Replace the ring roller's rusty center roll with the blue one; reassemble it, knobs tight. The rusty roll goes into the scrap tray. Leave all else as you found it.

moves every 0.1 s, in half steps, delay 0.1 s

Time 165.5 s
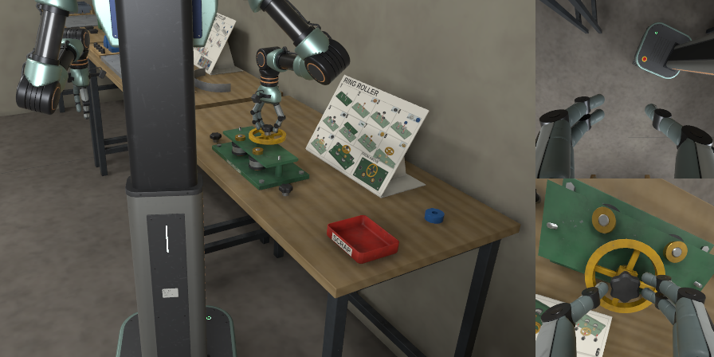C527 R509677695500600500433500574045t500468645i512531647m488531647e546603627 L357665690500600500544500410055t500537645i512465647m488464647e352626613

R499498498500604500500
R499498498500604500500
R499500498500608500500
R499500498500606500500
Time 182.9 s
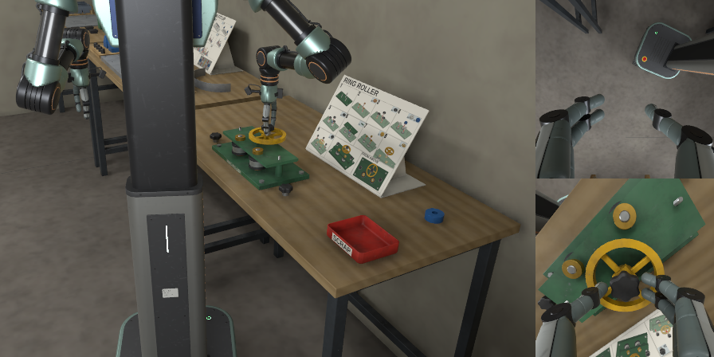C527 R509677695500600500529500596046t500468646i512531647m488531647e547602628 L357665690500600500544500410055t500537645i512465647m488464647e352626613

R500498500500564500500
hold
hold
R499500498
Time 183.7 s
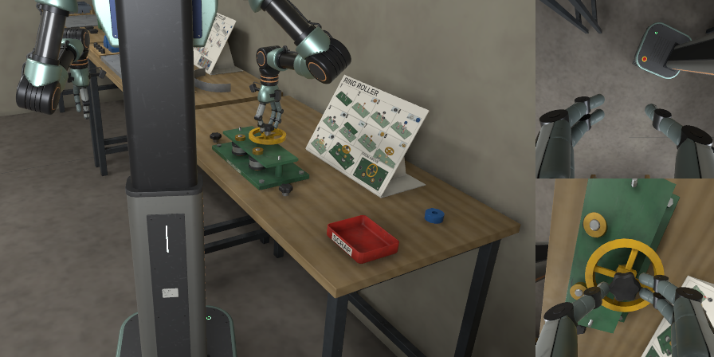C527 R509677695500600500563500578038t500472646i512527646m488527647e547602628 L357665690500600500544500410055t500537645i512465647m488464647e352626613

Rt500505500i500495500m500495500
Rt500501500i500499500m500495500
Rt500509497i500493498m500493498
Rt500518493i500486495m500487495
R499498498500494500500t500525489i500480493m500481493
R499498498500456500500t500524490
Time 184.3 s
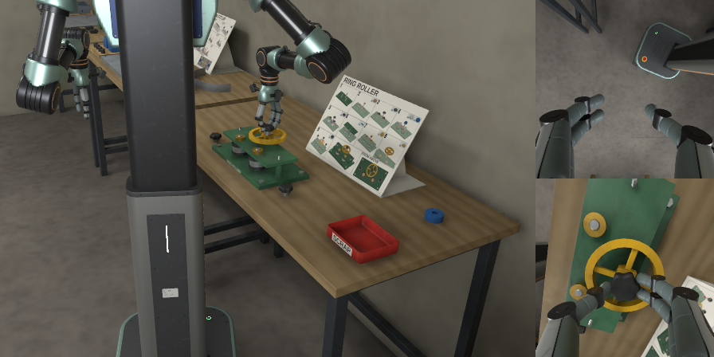C527 R509677695500600500562500578031t500475645i512523646m488523646e547602628 L357665690500600500544500410055t500537645i512465647m488464647e352626613

R499496498500414500500
R499496498500396500500
R499496498500396500500
R499496498500394500500
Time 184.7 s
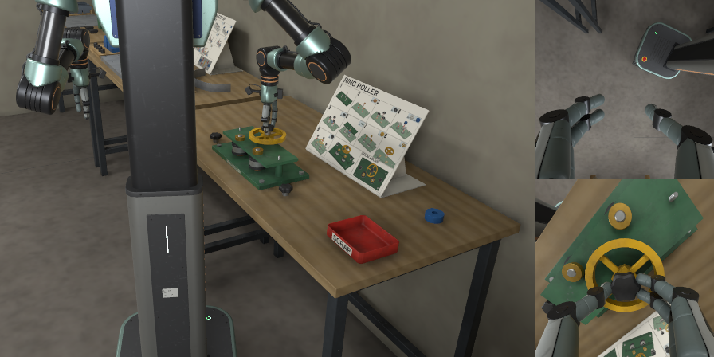C527 R509677695500600500515500599030t500476645i512523646m488523646e547602628 L357665690500600500544500410055t500537645i512465647m488464647e352626613

R499494498500394500500
R499494498500394500500
R499494498500394500500
R499494498500394500500
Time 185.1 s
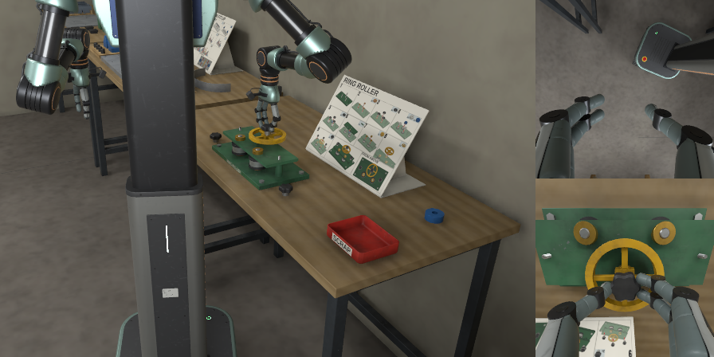C527 R509677695499600500439500579030t500476645i512523646m488523646e547602628 L357665690500600500544500410055t500537645i512465647m488464647e352626613

R499494498502394499500
R499494498502394499500
R499494498500394500500
R499494498500394500500
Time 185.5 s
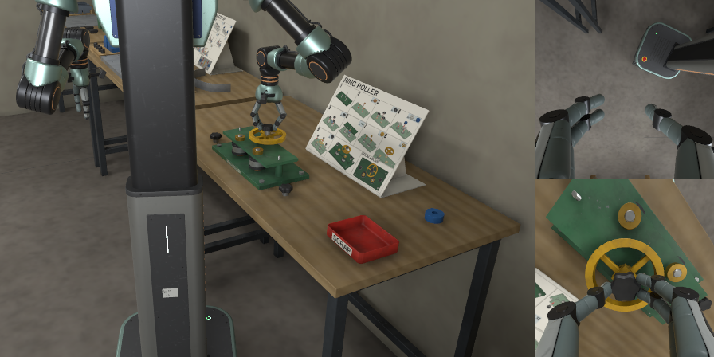C527 R509677696499600500401499511030t500476645i512523646m488523646e548602628 L357665690500600500544500410055t500537645i512465647m488464647e352626613

R499492498502394499500
R499492498502394499500
R499492498500396500500
R501496497500410500500
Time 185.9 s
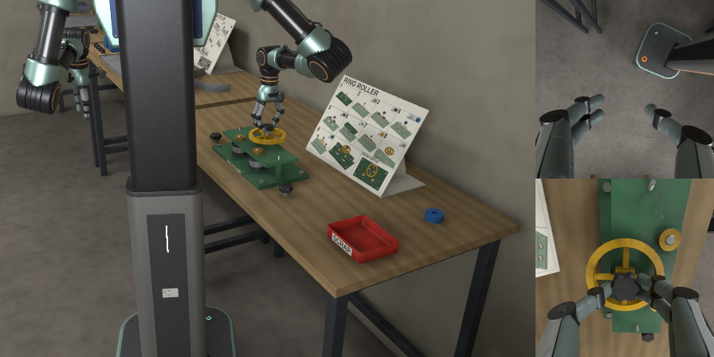C527 R508676696499600500423500436030t500476645i512523646m488523646e548601628 L357665690500600500544500410055t500537645i512465647m488464647e352626613

R501500497502430499500
R499500498502454499500
R499498498500474500500
hold
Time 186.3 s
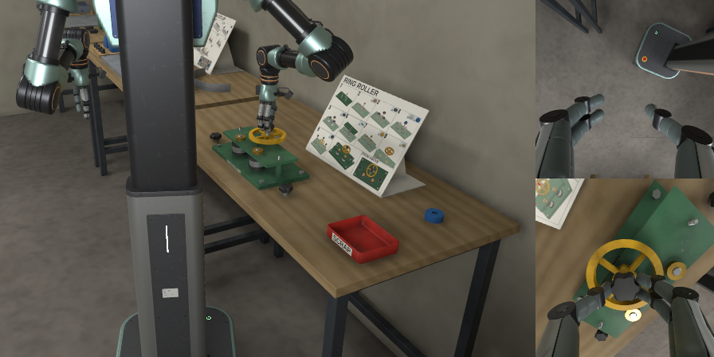C527 R509676695499600501467500406030t500476645i512523646m488523646e548601628 L357665690500600500544500410055t500537645i512465647m488464647e352626613

hold
R499498498500500500500
hold
R500496500
R500482500
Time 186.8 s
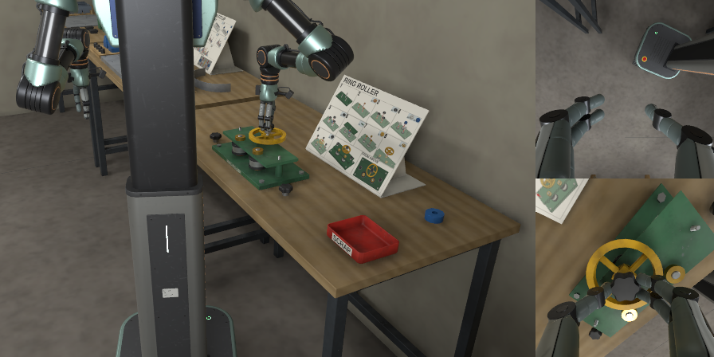C527 R509676695499600500472500404030t500476645i512523646m488523646e549601628 L357665690500600500544500410055t500537645i512465647m488464647e352626613

R501468502500506500500
R507468517499530498500
R515472535500556500500
R521492545500574500500
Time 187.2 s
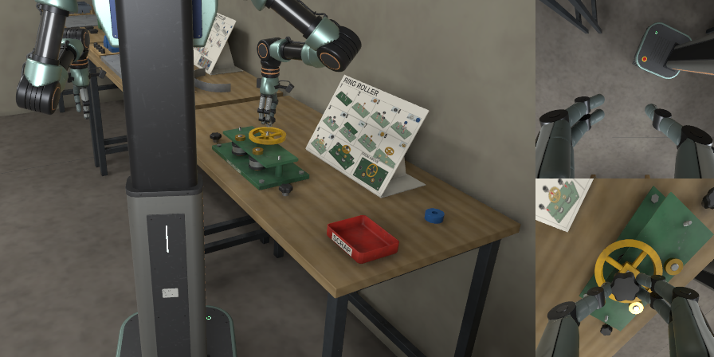C527 R510669699500600500451500413030t500476645i512523646m488523646e557593637 L357665690500600500544500410055t500537645i512465647m488464647e352626613

R523510552500584500500
R521518553500586500500
R523518552500588500500
R523518549500586500500
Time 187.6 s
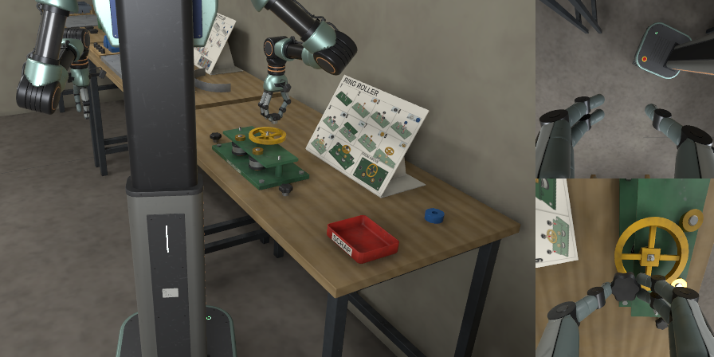C527 R515672710500600500412500453030t500476645i512523646m488523646e553600640 L357665690500600500544500410055t500537645i512465647m488464647e352626613

R524518551500586500500
R524518553500588500500
R524520553502588499500
R523526552502588499500
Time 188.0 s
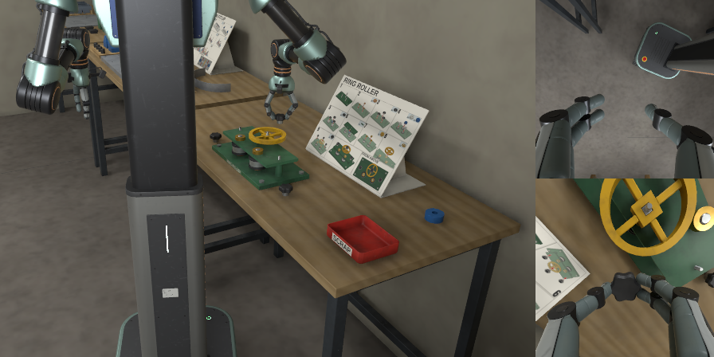C527 R520677721499600500402499517030t500476645i512523646m488523646e547608646 L357665690500600500544500410055t500537645i512465647m488464647e352626613

R521534548500584500500
R518546540499570498500
R513556532501552497500
R507554517502530499500
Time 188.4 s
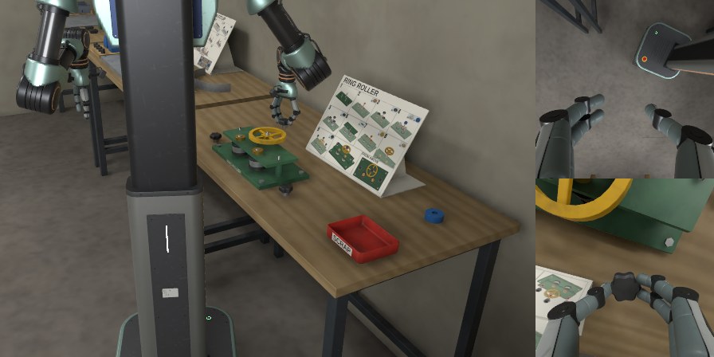C527 R525686732499600499427500568030t500476645i512523646m488523646e538616653 L357665690500600500544500410055t500537645i512465647m488464647e352626613

R503552505502514499500t500523491i500480493m500481493
R500548500
R499542498
R501534497
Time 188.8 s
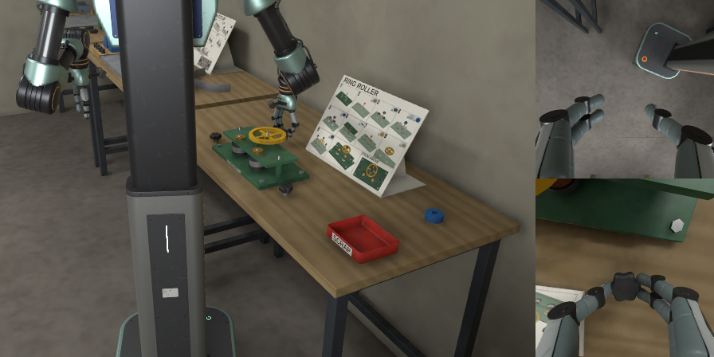C527 R526698734500600500434500575030t500476645i512523646m488523646e530621656 L357665690500600500544500410055t500537645i512465647m488464647e352626613

R498524497
R499512498
R499504498
hold
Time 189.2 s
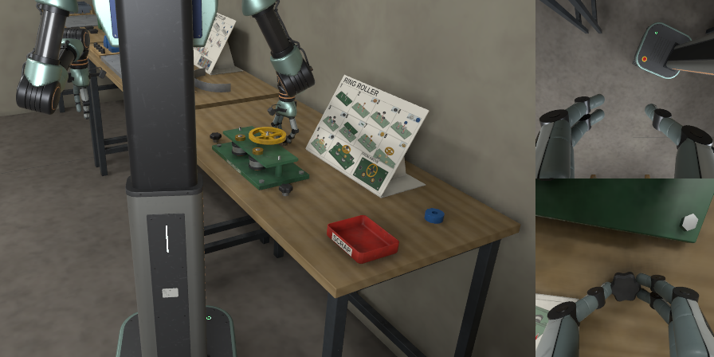C527 R526703734500600500434500575030t500476645i512523646m488523646e527623657 L357665690500600500544500410055t500537645i512465647m488464647e352626613

hold
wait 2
Rt500512496i500490497m500490497
Rt500499500i500499500m500499500
Rt500499500i500501500m500501500
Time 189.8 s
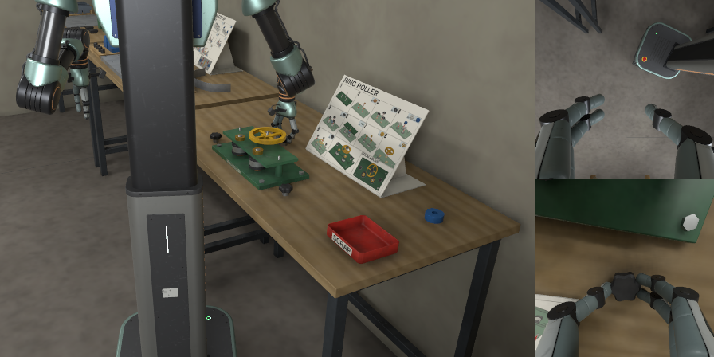C527 R526703733500600500434500575031t500475645i512524646m488524646e527623657 L357665690500600500544500410055t500537645i512465647m488464647e352626613

Rt500498500i500503500m500503500
Rt500497500i500504500m500504500
Rt500492500i500508500m500508500
Rt500484500i500515500m500516500
Rt500478500i500522500m500522500
